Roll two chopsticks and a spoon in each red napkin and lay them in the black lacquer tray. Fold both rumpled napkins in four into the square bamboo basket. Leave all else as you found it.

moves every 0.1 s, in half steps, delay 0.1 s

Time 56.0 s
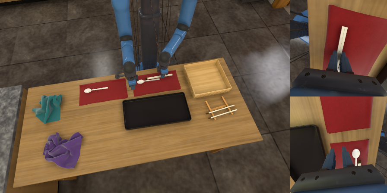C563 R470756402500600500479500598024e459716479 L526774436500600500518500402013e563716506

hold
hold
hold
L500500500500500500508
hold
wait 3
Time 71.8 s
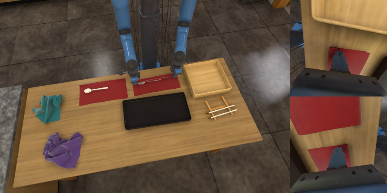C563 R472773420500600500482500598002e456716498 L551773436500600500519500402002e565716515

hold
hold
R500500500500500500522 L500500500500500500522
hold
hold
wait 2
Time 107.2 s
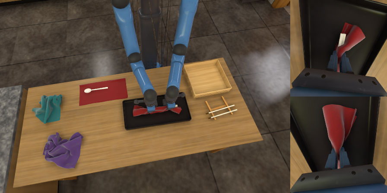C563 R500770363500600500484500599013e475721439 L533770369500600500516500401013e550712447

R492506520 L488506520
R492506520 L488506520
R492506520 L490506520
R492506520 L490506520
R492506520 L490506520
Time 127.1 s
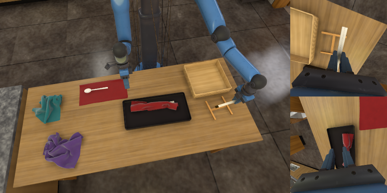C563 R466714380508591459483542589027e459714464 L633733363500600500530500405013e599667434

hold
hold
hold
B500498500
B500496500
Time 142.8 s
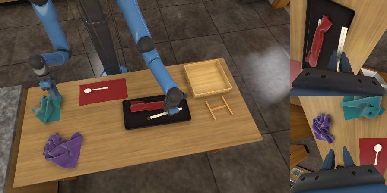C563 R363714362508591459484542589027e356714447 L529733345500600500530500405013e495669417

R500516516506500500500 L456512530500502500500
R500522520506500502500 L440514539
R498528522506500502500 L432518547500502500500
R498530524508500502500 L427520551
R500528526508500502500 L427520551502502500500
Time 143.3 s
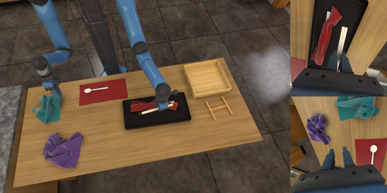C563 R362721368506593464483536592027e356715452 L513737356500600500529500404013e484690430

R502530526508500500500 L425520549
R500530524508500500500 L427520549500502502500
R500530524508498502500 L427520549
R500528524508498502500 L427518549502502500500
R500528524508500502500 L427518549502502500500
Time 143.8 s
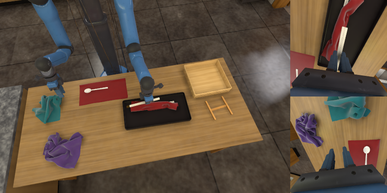C563 R362729374505596471482529594027e355716458 L493743369500600500527500404013e473704444

R500530524508500502500 L427520549500502500500
R500530524508500500500 L427520549500502500500
R500530524508500500500 L427518549500502502500
R500528524508500502500 L427518549500502502500
R500528524508500502500 L427520549502504500500
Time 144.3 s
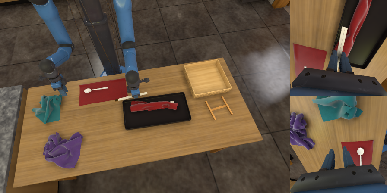C563 R362737380504597478482522596027e355717463 L475747381500600499525499403013e466710456

R500528524508500502500 L428520547
R500530524508500502500 L428518547500502502500
R502530526508500500500 L427520549500502502500
R504530530508500500500 L429522549
R504530536508500502500 L429524549500502500500
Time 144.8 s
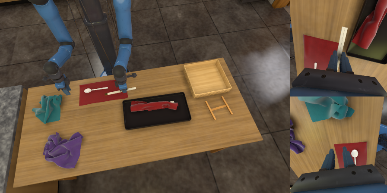C563 R363746388503599486481514597027e355717470 L452754396500600500523500403013e459715473

R506532542508500502500 L431526549
R510534544510498502500 L431528549500502502500
R510534546510498502500 L431528549500504502500
R510534546510500502500 L431528549
R510534544508500500500 L434526547
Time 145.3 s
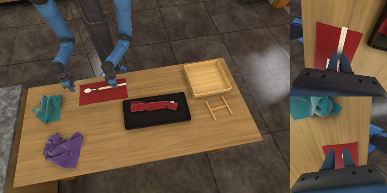C563 R365755400501600495481505598027e353716480 L433761409501600499520499402013e459717484

R508530538508500500500 L440526543502502502500
R506522530 L454518532
R504514520504500500500 L470512522500502500500
R502508510 L486506510
hold
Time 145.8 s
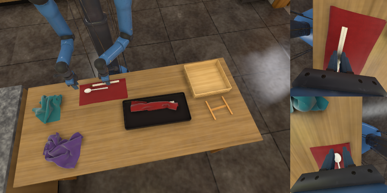C563 R366761407500600500481500598027e352715485 L422766417501600500519500402013e459717487

hold
hold
R500498500
hold
R500498498
L500498498
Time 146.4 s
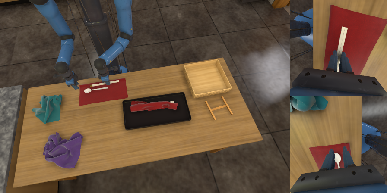C563 R366761407501600500481500598027e352715485 L422766417500600500519500402013e459717487

hold
hold
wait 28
L502504502
L504510502
L506518502
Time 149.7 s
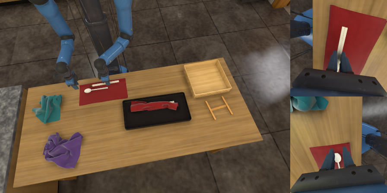C563 R366761407501600500481500598027e352715484 L423766417500600500519500402013e459717487

L506524502500500502500
L504524502
L502520500
L500518500
L500516500
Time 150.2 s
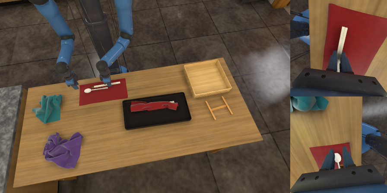C563 R366761407501600500481500598027e352715484 L424772417500600500519500402013e460717488

L500512500
L500506500
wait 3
L500500500500500500507
hold
hold
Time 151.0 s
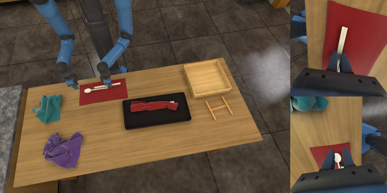C563 R366761407501600500481500598027e352715484 L424775417500600500519500402013e460717488

hold
hold
hold
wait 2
R500502504500500502503 L500492502
R500506510500502502500 L500482502
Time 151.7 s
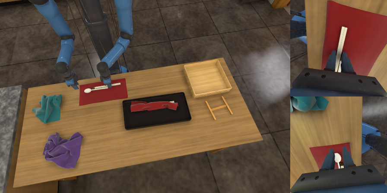C563 R366761407500600500481500598027e352715485 L424774417500600500519500402020e460717488

R502512516 L506474504
R504516522 L512472508
R506516522498500500500 L524480516498500500500
R504514518496500500500 L536492524496500498500
R504514516496500498500 L544500528496500498500
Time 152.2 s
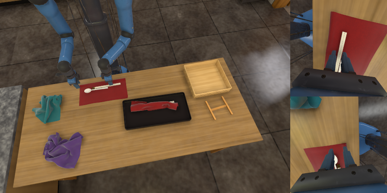C563 R367765411500600499481501598030e351715489 L428769420500600499519499402020e461717491

R506514514496500498500 L546504530496500500500
R506516514496500500500 L546506530496500500500
R504516514496500500500 L546508528496500498500
R502514514496500498500 L546506528496500498500
R504512512496500498500 L542504526496500498500
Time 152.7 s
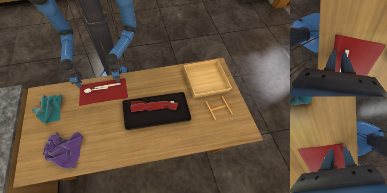C563 R368769415500600495481505598030e348713495 L440770428500600495519495402020e466715505

R504510510 L530504520
R502506506498500500500 L518504512498500500500
L510502506
L502500502
hold
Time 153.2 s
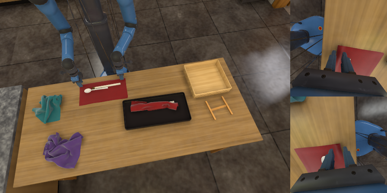C563 R369771417501600493481507598030e347712498 L446771432501600493519493402020e467714513

R500500500
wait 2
R500502500 L500502500500500500510
R500504500 L502504500
R500508500 L502506500
R500510500 L502510500
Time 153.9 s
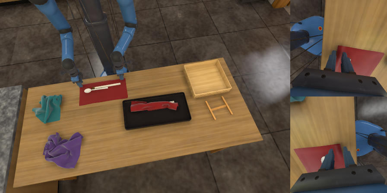C563 R369771417501600493481507598030e347712498 L446772432501600493519493402029e467713513

R500512502 L502512502500502498500
R500512502 L502510502
R500512502 L502510502
R500512500 L502512500
R500508500500502500500 L502508500
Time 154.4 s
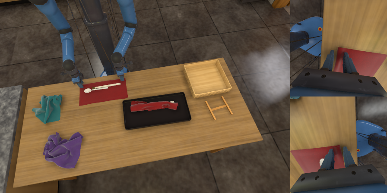C563 R369775417501600493481507598030e347712498 L447775432502600493518493402030e467713513

R500504500 L500504500
R500504500
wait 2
R500504500500500500497 L500504500500500500497
R500504498
L502504498
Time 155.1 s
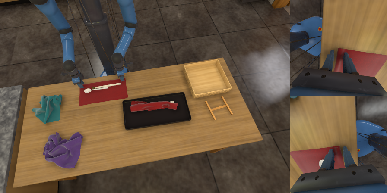C563 R369775417501600493482507598030e347712498 L447775432501600493518493402030e467713513

R500502496498500500497
L502504496498500500497
R502502496498500500497
L502504496498500498497
R500502496500500500497
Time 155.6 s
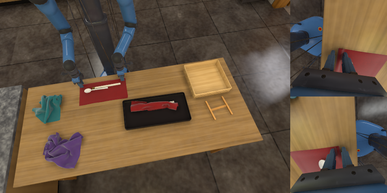C563 R368776418501600493482507598022e347712498 L447775432501600493518493402023e467713513

L500502496500500500497
R500502498500500500497
L500502496500500500497
R500502498500500500497
L500502498498500500497
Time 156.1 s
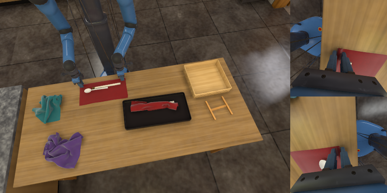C563 R368776417501600493482507598014e347712498 L447775432501600494518494402017e467714513

R500502500500500500497
L502502500500500500497
R500502500500500500497
L500502500500500500497
R500504500500500500497
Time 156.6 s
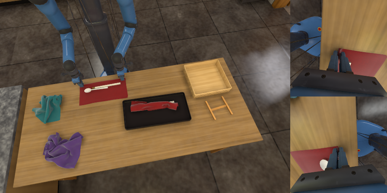C563 R369776417501600493482507598007e347712498 L447775432501600493518493402008e467713513

L500504500500500500497
hold
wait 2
R500502498
L500504498
R502504496 L502504496
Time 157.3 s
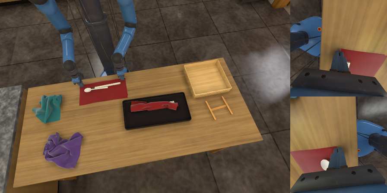C563 R369776417501600493482507598002e347712498 L447775432502600493518493402002e467713513

R502504494 L502504494
R500504492 L502504494
R500504492 L502504494
L500504494
R500504496 L500504494
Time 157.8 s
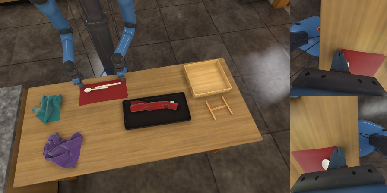C563 R369776416501600493482507598002e347712497 L447775431501600493518493402002e467714512

hold
hold
hold
R500500498500500500497 L500500498502500500497
R500498496 L500498496
R500492494502500500500 L502492494502500500500
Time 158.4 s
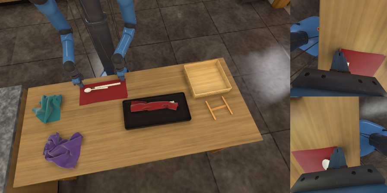C563 R369775415501600493482507598002e348712496 L447775430502600493518493402002e466714511

R500484492504500500506 L502486494502500500506
R502482492504500500500 L502482492504500500500
R502482492504500502500 L502482492
R502486488504500502500 L504486488504500502500
R502490486 L504490484
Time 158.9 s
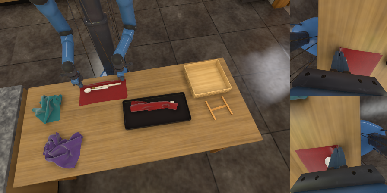C563 R369772414501600496482504598002e349713493 L448772428501600496518496402002e465715509

R502492482504500500500 L504492484504500500500
R502494482 L504494482
R502496482502500500500 L504496482504500500500
R502496482502500502500 L504496482
R502498480502500502500 L504498482
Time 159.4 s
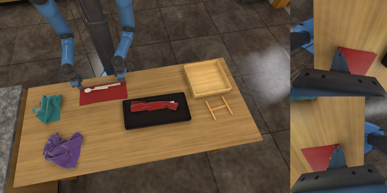C563 R370770409500600498482502598002e350715487 L449770424500600499518499402002e463716503

R504502480502500500500 L504502482
R504504482 L504504480
R502506482 L504506482
R502508482 L502506482
R502508482 L502508482
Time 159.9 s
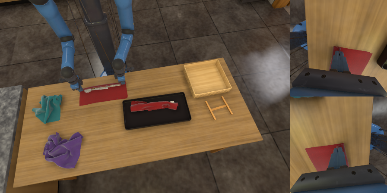C563 R371771403500600500482500598002e352716480 L450771418500600500518499402002e462716497

R502508484 L504508484
R502508484 L504508486
R502508488 L502506490
R502506494 L500506496
hold
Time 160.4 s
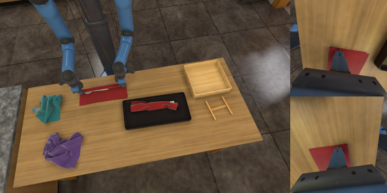C563 R372773399500600500482500598002e353716477 L451773414500600499518499402002e461717494

L500500500
hold
hold
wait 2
R498502500
hold
